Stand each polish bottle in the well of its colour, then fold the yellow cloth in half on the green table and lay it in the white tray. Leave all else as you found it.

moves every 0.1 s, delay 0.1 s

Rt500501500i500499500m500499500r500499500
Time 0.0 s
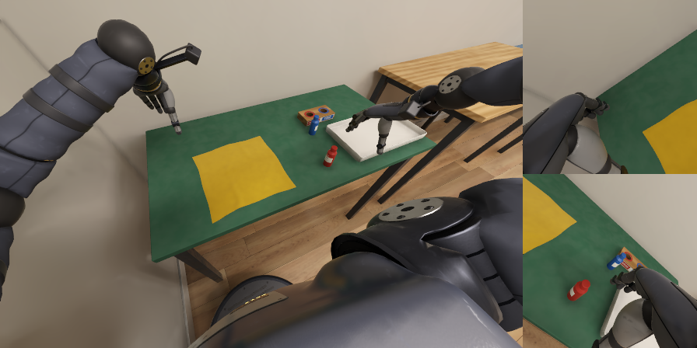C552 R582585353500600500454500589096t515488623i521606624m504606625r487607622l472604602e611494268 L440569357500600500547500411096t515512623i521394624m504394625r487393622l472396602e402549277 E472552

R498500503500498500500t500509501i500491501m500491500r500491500l500493504
R496500509501496501500t500511501i500487501m500488500r500488500l500491505
R493500519501493502500t500515501i500486501m500488500r500488500l501491504 L500500500
R489499528502489502500t500513500i500488500m500488500r500488500l501490504
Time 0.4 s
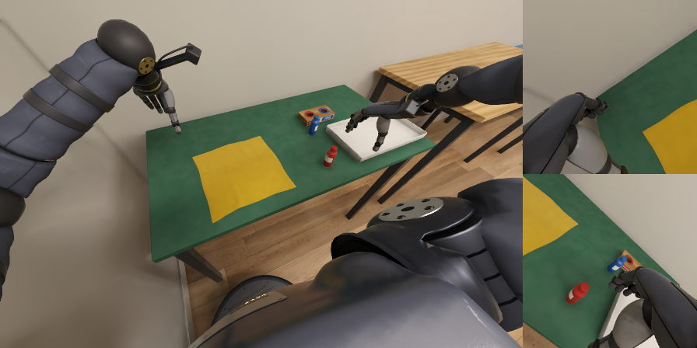C552 R580585356499600501450499586084t515497624i521595625m504597625r488597622l472597606e613495270 L440569357500600500547500411096t515512623i521394624m504394625r487393622l472396602e402549277 E472552

R486499535503486502500t500502500i500499500m500499500r500493500l500494502
R484500539503485503500t500512500i500494500m500496500r500493500l500493502
R484500539502485503500t500504500i500497500m500496500r500497500e512543536
R484499539503484503500t500504500m500495500r500497500
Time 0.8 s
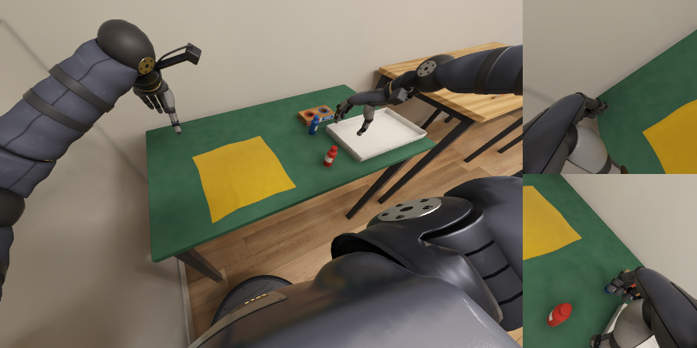C552 R574585371495600503433494574065t515508625i521587626m504590625r488587622l472588609e619508282 L440569357500600500547500411096t515512623i521394624m504394625r487393622l472396602e402549277 E472552

R485499537503485503500m500495500
R486499532503487503500t500511500i500495500m500498500
R487499529503489503500t500499500i500499500m500498500e498565530
R490499526502490502500t500498500i500501500e491587532
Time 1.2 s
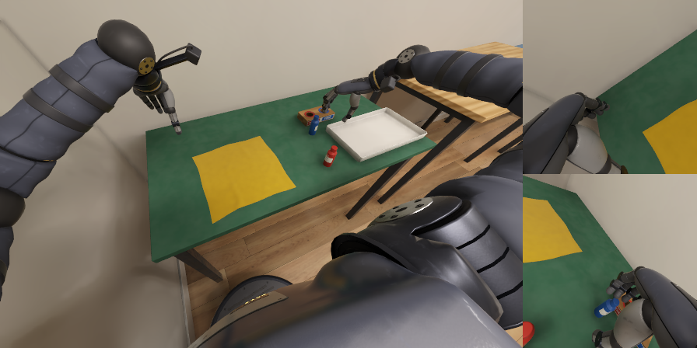C552 R567584387489599505418488557055t515514625i521582626m504585625r488585622l472587609e620529298 L440569357500600500547500411096t515512623i521394624m504394625r487393622l472396602e402549277 E472552

R493500524502492502500e478584532
R492501522502492502500e469560532
R490501522501491501500e464538533
R487501526502489501500e459521536
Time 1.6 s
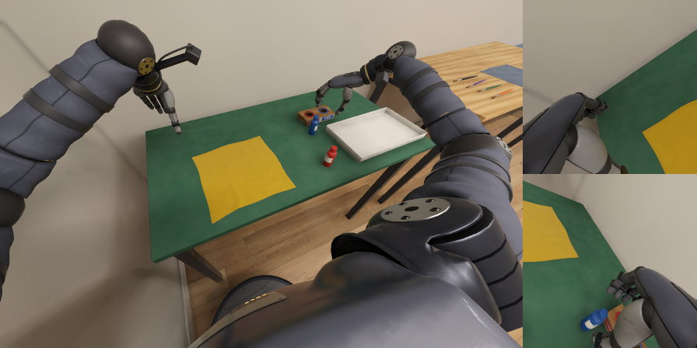C552 R564585398485599506412484545060t515510625i521584626m504584625r488585622l472587609e612562311 L440569357500600500547500412096t515512623i521394624m504394625r487393622l472396602e402549277 E472552

R486504528502489501500
R491509519502492501500
R496511508
R500507501501499500500
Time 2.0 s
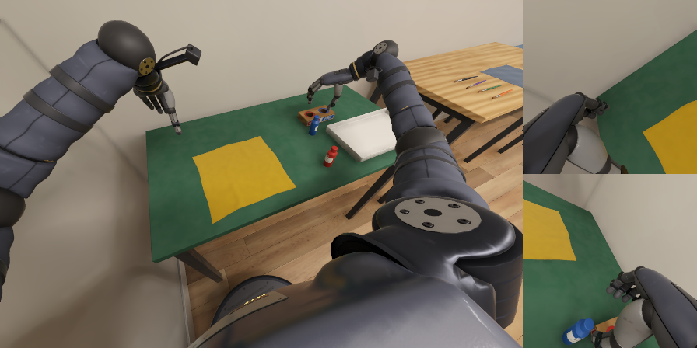C552 R560588407482598506407481532060t515509625i521585626m504584625r488585622l472587609e597568325 L440569357500600500547500411096t515512623i521394624m504394625r487393622l472396602e402549277 E472552

hold
R500500500
hold
R500501500t500503500i500497500m500497500r500497500l500497500
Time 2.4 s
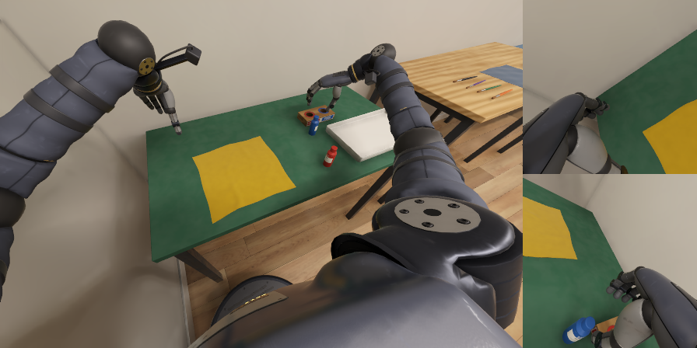C552 R559589408482598506407481532060t515509625i521585626m504584625r488585622l472587609e596568325 L440569357500600500547500411096t515512623i521394624m504394625r487393622l472396602e402549277 E472552

R500508499t500505500i500498500m500498500
R501516499t500503500i500497500m500497500
R501524500t500505500i500497500
R501529500499501500500t500499500i500499500m500499500
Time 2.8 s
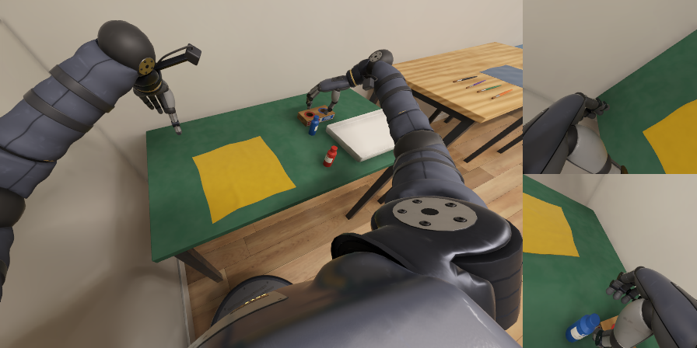C552 R560594408482598507407481532054t515513625i521582626m504582625r488582622l472584609e596570325 L440569357500600500547500411096t515512623i521394624m504394625r487393622l472396602e402549277 E472552

R500529500
R500525499t500500499i500499500r500497500l500497500
R500520499t500506500i500497500m500498500
R500515500t500502500m500497500
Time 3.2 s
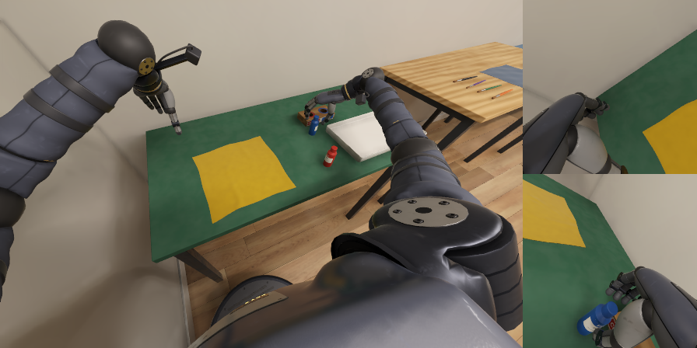C552 R560606407482598506407481533052t515514624i521581626m504581625r488581622l472582609e596574323 L440569357500600500547500411096t515512623i521394624m504394625r487393622l472396602e402549277 E472552

R500508500t500506500i500497500
Rt500499500i500499500
hold
R500500500t500503500i500495500m500495500r500495500l500496500
Rt500511500i500487500m500488500r500488500l500489500
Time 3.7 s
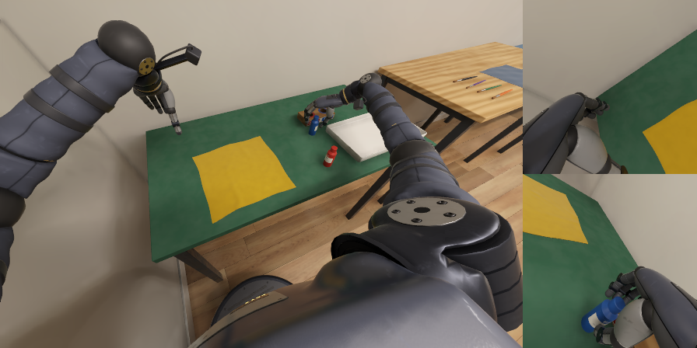C552 R560609407482598506407481533046t515517624i521578626m504578626r488579622l472581609e596575322 L440569357500600500547500411096t515512623i521394624m504394625r487393622l472396602e402549277 E472552

Ri500487500m500488500r500488500l500489500
Rt500501500i500498500m500499500
Rt500505499i500497499m500500499r500495500l500495500
Rt501512497i500494498m500499499
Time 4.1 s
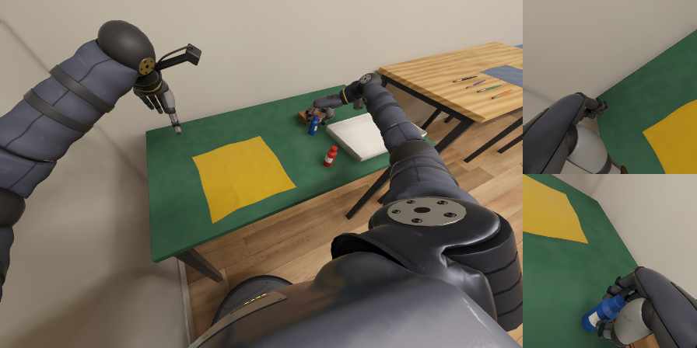C552 R560609407482598506407481533029t515524625i521568626m504568626r488567622l472570609e596575322 L440569357500600500547500411096t515512623i521394624m504394625r487393622l472396602e402549277 E472552

Rt502518495i500490497m500494498r500497500l500496500
Ri500490497
Ri499488497m500496499r500498500l500498500
hold
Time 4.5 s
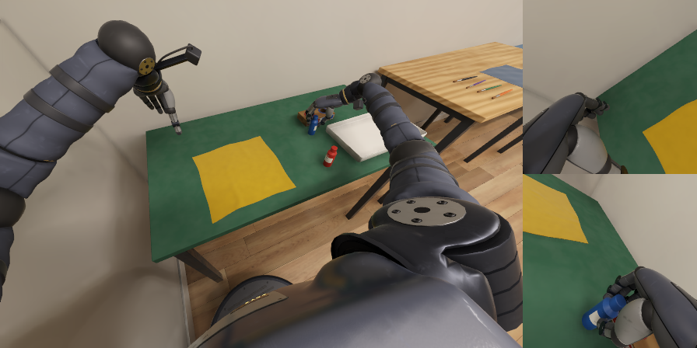C552 R560609407482598506407481533025t515528624i522568625m504567624r488564622l472566609e596575322 L440569357500600500547500411096t515512623i521394624m504394625r487393622l472396602e402549277 E472552

hold
R500492499r500499500
R500482500
R500470501
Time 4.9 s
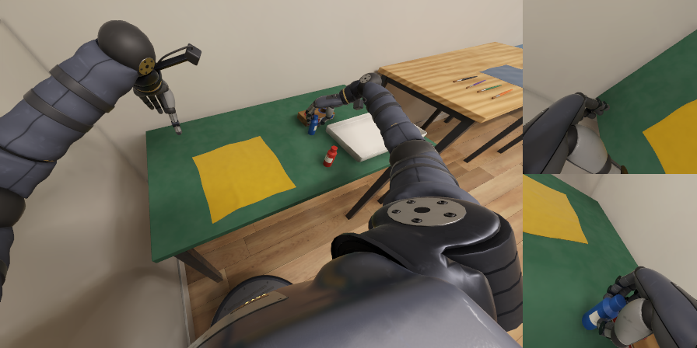C552 R560608407482598506407481533025t515527624i521568625m504567625r488563622l472565609e596575322 L440569357500600500547500411096t515512623i521394624m504394625r487393622l472396602e402549277 E472552

R501462503500502500500
R505466508500508500500
R508475514500514500500
R510487518500516500500
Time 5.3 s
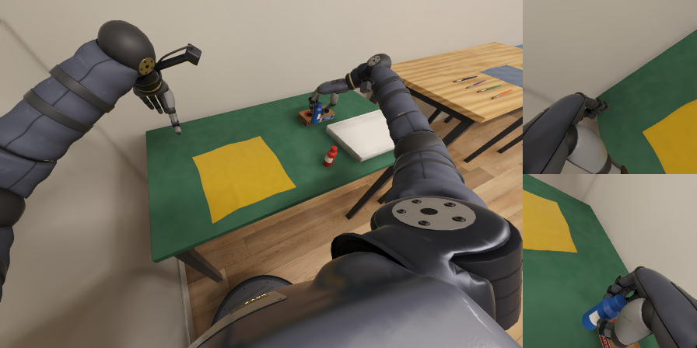C552 R561594409483598507409481538025t515527624i521568625m504567625r488562622l472565609e597570324 L440569357500600500547500411096t515512623i521394624m504394625r487393622l472396602e402549277 E472552

R510496519501516500500
R509500519501516500500
R510500518500517500500
R509499518500517500500
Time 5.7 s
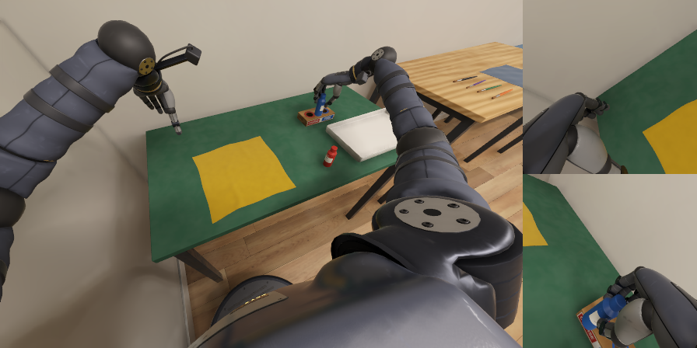C552 R565591418485598511421481559025t515527624i521568625m504567625r488562622l472565609e597568325 L440569357500600500547500411096t515512623i521394624m504394625r487393622l472396602e402549277 E472552

R509499518501517500500
R509500519501517500500
R510500519501516500500
R510499519500516500500
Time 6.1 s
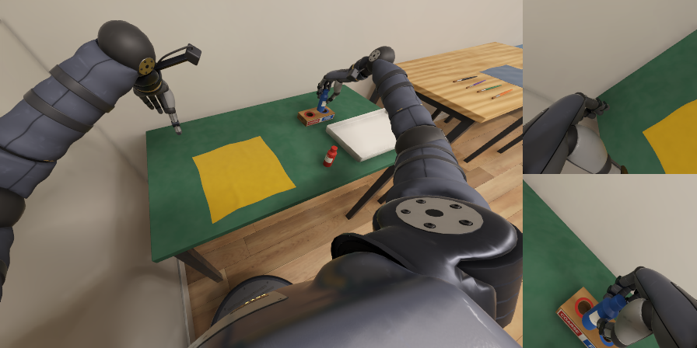C552 R570591426488598515439481577025t515527624i521568625m504567625r488562622l472565609e596567326 L440569357500600500547500411096t515512623i521394624m504394625r487393622l472396602e402549277 E472552

R510499518500517499500
R509499518501517499500
R509500518501516500500
R508506517500515500500
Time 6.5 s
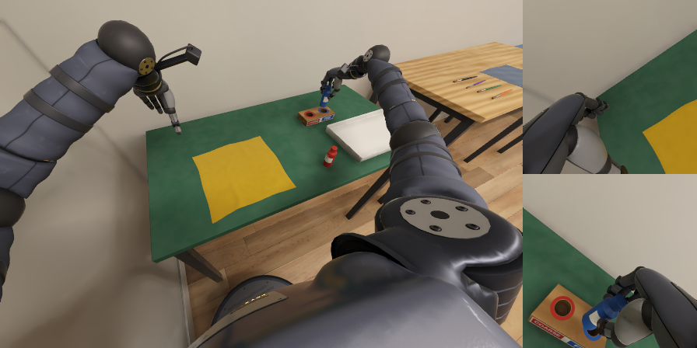C552 R574591435492598517461481590025t515527624i521568625m504567625r488562622l472565609e593566328 L440569357500600500547500411096t515512623i521394624m504394625r487393622l472396602e402549277 E472552

R506511514500513500500
R504514509501508499500t501514497
R502514503
R501509500500501500500
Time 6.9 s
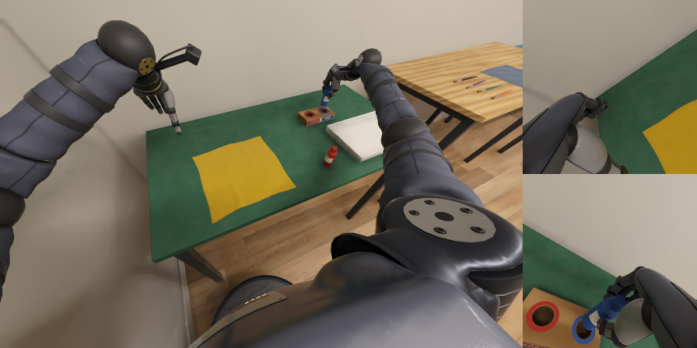C552 R578595441496598519478481596025t515527624i521568625m504567625r488562622l472565609e589566331 L440569357500600500547500411096t515512623i521394624m504394625r487393622l472396602e402549277 E472552

hold
hold
hold
hold
R502504497501500499500
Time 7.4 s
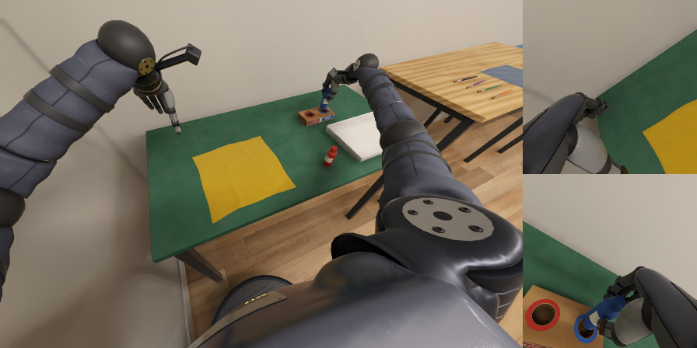C552 R578597441496598519479481596025t515527624i521568625m504566625r488562622l472565609e589567331 L440569357500600500547500411096t515512623i521394624m504394625r487393622l472396602e402549277 E472552

R503507495501500498500
R502509495501500499500
R501510497
R501511499
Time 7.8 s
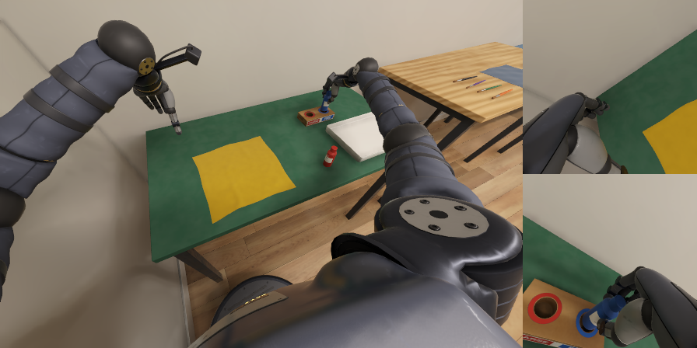C552 R579600439497598520479480596025t515527624i521568625m504566625r488562622l472565609e591568329 L440569357500600500547500411096t515512623i521394624m504394625r487393622l472396602e402549277 E472552

R500511500
R499510500
R500509500
R500505499
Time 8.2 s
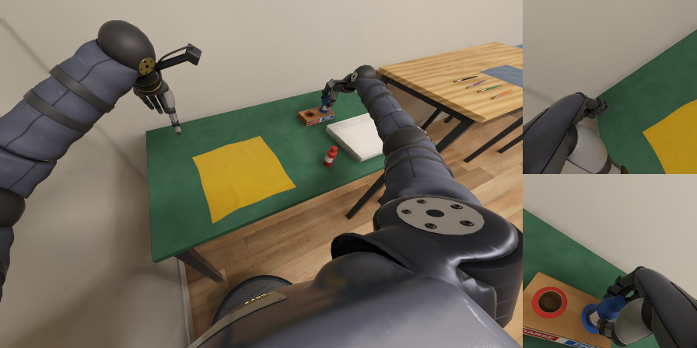C552 R579605439497598520479480596025t515527624i521568625m504566625r488562622l472565609e591570328 L440569357500600500547500411096t515512623i521394624m504394625r487393622l472396602e402549277 E472552

hold
hold
R500500500t502511497i500491498
Rt500504499i500497499m500499499
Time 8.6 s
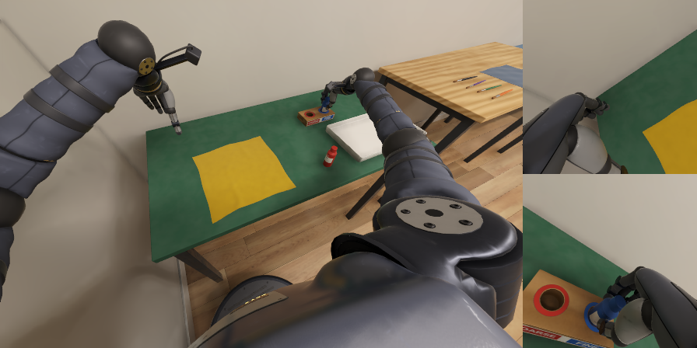C552 R579607439497598520479480596025t514527624i521568625m504566625r488562622l472565609e591571328 L440569357500600500547500411096t515512623i521394624m504394625r487393622l472396602e402549277 E472552

Rt500499500i500501500m500501500r500501500l500501500
Rt500498500i500502500m500502500r500503500l500503500
Rt500497500i500503500m500504500r500504500l500504500
Rt500496500i500504500m500504500r500505500l500505500
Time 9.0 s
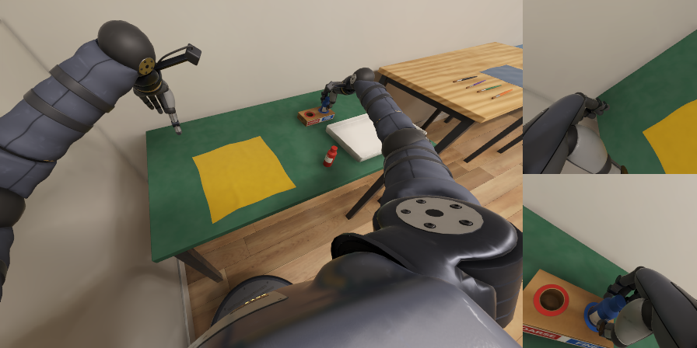C552 R579607439497598520479480596029t514525624i521570626m504568625r488564622l472566609e591571328 L440569357500600500547500411096t515512623i521394624m504394625r487393622l472396602e402549277 E472552

hold
Rm500501500
Rt500498500r500506500l500505500
Ri500499500m500501501l500505500
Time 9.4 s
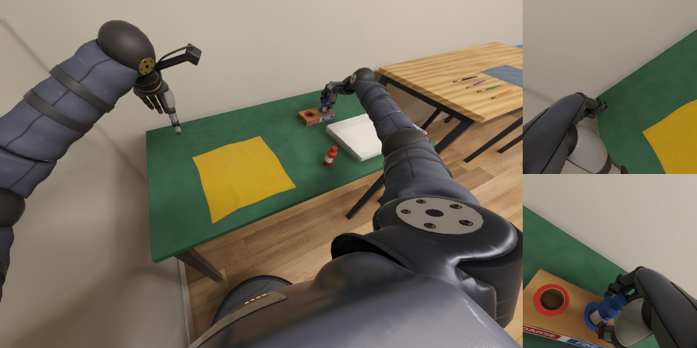C552 R579607439497598520479480596036t514522624i521574626m504572625r488568622l472571609e591571328 L440569357500600500547500411096t515512623i521394624m504394625r487393622l472396602e402549277 E472552

Rt501499500
hold
hold
R500491500t500492500i500508500m500508500r500508500l501508500
R500481500t500488500i500512500m500512500r500512500l501511500
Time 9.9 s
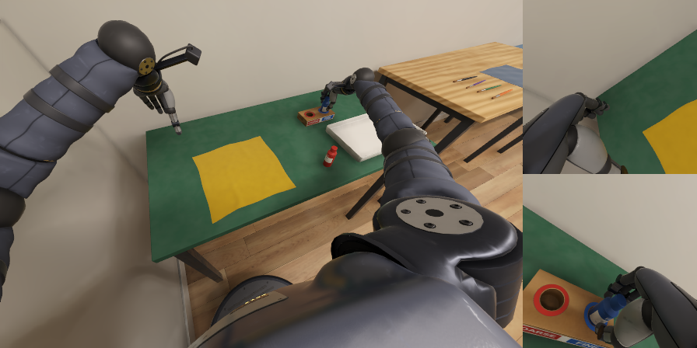C552 R579607439497598520479480596037t515521624i521573626m504573626r488573622l472575609e591571328 L440569357500600500547500411096t515512623i521394624m504394625r487393622l472396602e402549277 E472552

R500467499
R499459495500499499500l500505499e504489501
R497462481499495499500t500498500e516492492
R494474465497492499500l500501500e525501482
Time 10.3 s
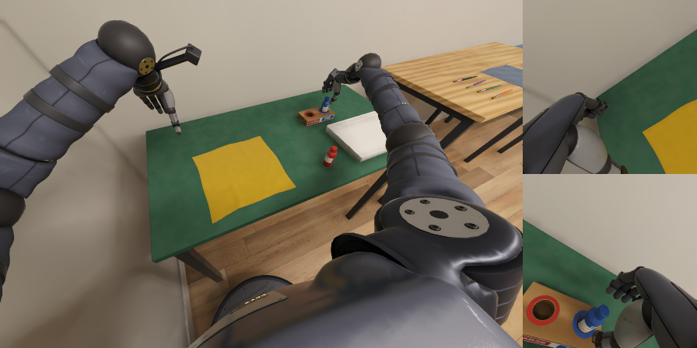C552 R579594439498598520478480595059t515510624i521584626m504584626r488585622l473586609e592567328 L440569357500600500547500411096t515512623i521394624m504394625r487393622l472396602e402549277 E472552

R493487454496490499500e526512476
R492496449496489499500e525516473
R492499448496489498500e524514471
R492500448496488498500e523510471
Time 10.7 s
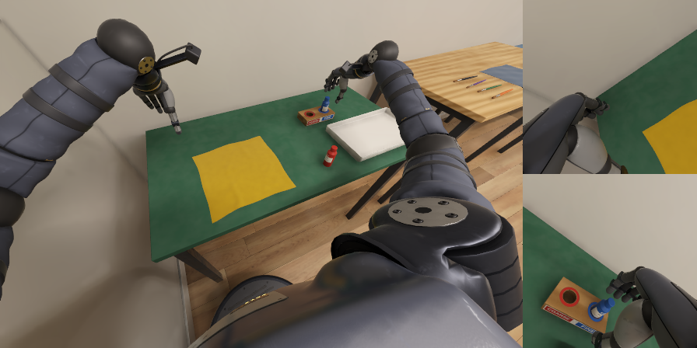C552 R575586420497599516464484592060t515509624i521584626m504585625r488585622l473587609e603570319 L440568357500600500547500411096t515512623i521394624m504394625r487393622l472396602e402549277 E472552

R491501447496488499500e522506472
R491501447495488499500e518507473
R491501447495488499500e511512477
R491501448495489498500e506518479
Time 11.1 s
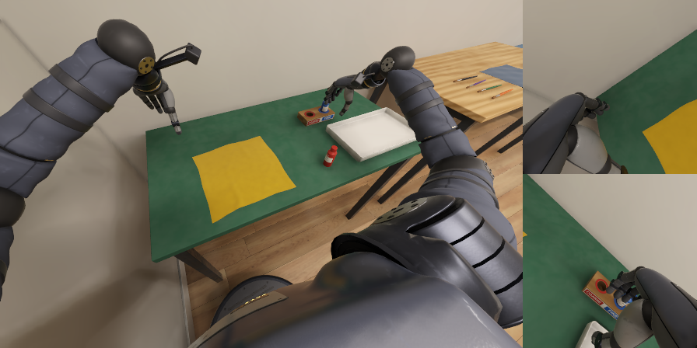C552 R571586397498599510449490585060t515509624i521584626m504585625r488585622l473587609e612574306 L440569357500600500547500411096t515512623i521394624m504394625r487393622l472396602e402549277 E472552

R491501448495489498500
R491501448495488499500
R492502450495489499500
R493504456496490499500
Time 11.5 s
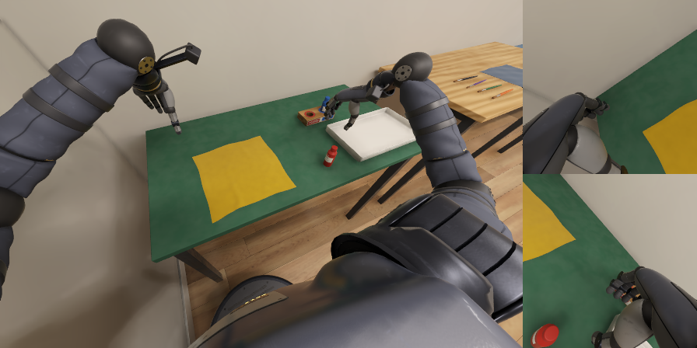C552 R567586374499600504435496576060t515509624i521584626m504585625r488585622l473587609e614583297 L440569357500600500547500411096t515512623i521394624m504394625r487393622l472396602e402549277 E472552

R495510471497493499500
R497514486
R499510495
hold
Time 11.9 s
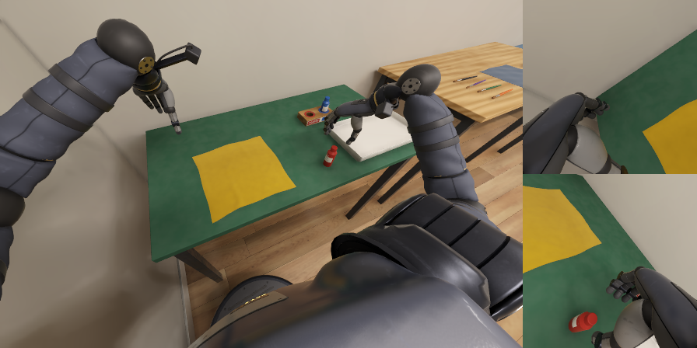C552 R565590361500600501427500569060t515509624i521584626m504585625r488585622l473587609e613590291 L440568357500600500547500411096t515512623i521394624m504394625r487393622l472396602e402549277 E472552

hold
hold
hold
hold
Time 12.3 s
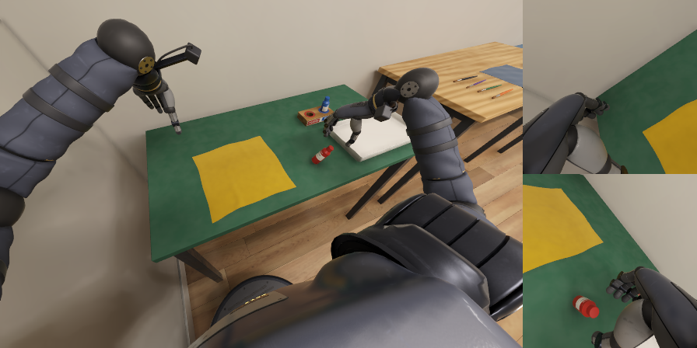C552 R565590361500600501427500569060t515509624i521584626m504585625r488585622l473587609e613590290 L440569357500600500547500411096t515512623i521394624m504394625r487393622l472396602e402549277 E472552

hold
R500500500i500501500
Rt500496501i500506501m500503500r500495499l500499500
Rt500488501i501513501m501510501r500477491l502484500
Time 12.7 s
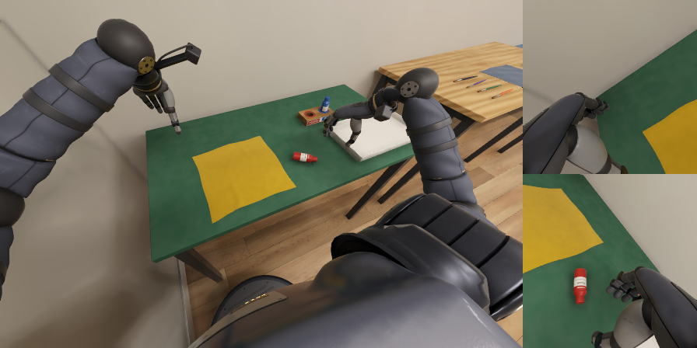C552 R565590361500600500427500569061t515509624i521585626m504585625r488585622l473587609e613590290 L440569357500600500547500411096t515512623i521394624m504394625r487393622l472396602e402549277 E472552

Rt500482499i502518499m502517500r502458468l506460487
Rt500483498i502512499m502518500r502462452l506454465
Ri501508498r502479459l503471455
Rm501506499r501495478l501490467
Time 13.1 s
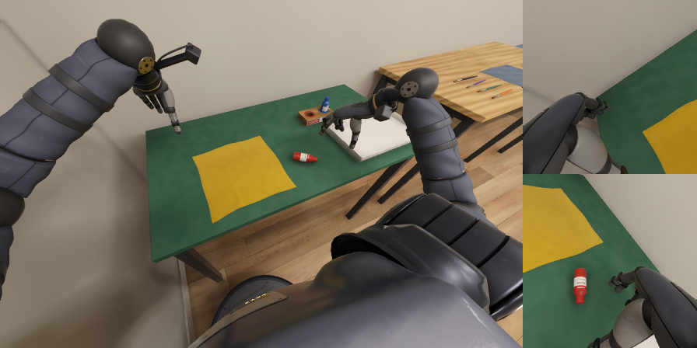C552 R565590361500600500427500569094t515493624i523602625m505600626r489544592l477548597e613590290 L440569357500600500547500411096t515512623i521394624m504394625r487393622l472396602e402549277 E472552

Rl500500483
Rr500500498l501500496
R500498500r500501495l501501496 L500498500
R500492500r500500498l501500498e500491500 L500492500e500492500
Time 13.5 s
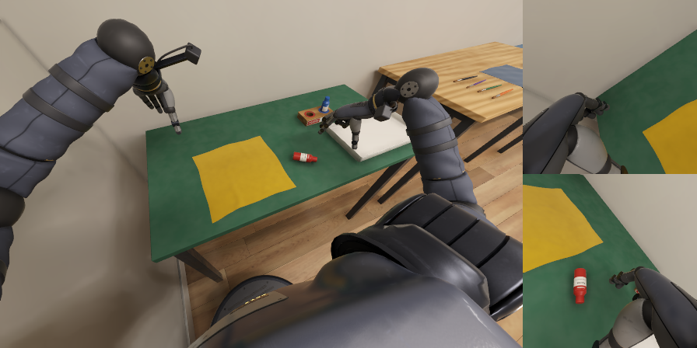C552 R565590361500600500427500569096t515488623i523606624m506606625r490539570l478538562e613590290 L440569357500600500547500411096t515512623i521394624m504394625r487393622l472396602e402549277 E472552

R500483500r500500498e500482499 L500483500e500483500
R500477499r500500499l500500499e500477500 L500477499e500478500
R500476499e501477501 L500476499e500477500
R500477500e501478502 L500477500e500478500
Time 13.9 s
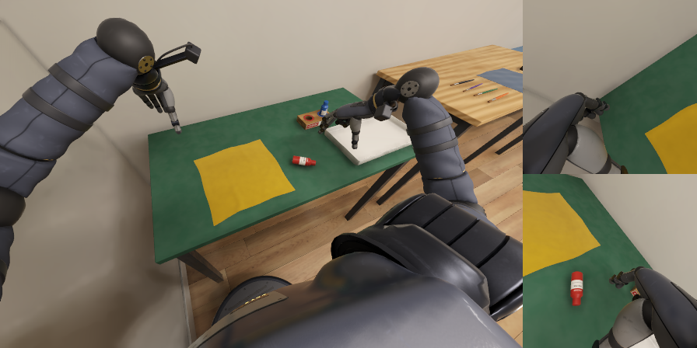C552 R565590361500600500427500569096t515488623i523606624m506606625r490540567l479539560e613590290 L440568357500600500547500412096t515512623i521394624m504394625r487393622l472396602e402549277 E472552

R500481500e500481500 L500481500e500481500
R500489500e499486498 L500489500e499487499
hold
hold
